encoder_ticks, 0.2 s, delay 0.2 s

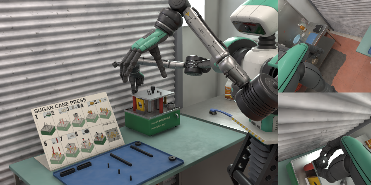R joints 40 68 -24 61 30 -96 88, 386 -722 231, 1 0 -100, -37 -93 -1, 25, tips 15 25 124, 24 65 125, 6 65 124, -10 42 56, -22 42 51. L joints 89 41 -44 95 62 -109 38, 505 208 526, 0 0 -100, -100 0 0, 96, tips 15 12 123, 21 -106 124, 4 -106 125, -13 -107 122, -28 -104 102. Torso joints 447. Base. Camera 688 1153 739, -17 -95 -26, -98 18 -4
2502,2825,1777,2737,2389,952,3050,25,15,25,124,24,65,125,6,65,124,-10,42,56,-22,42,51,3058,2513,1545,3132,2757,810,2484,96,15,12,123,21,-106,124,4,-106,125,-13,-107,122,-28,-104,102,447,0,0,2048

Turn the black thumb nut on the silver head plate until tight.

2425,2880,1788,2805,2451,1009,3013,29,16,24,124,24,69,126,6,68,125,-9,41,56,-22,41,52,3059,2513,1546,3134,2758,808,2485,96,15,12,123,21,-106,124,4,-106,125,-13,-107,122,-28,-104,102,447,0,0,2048
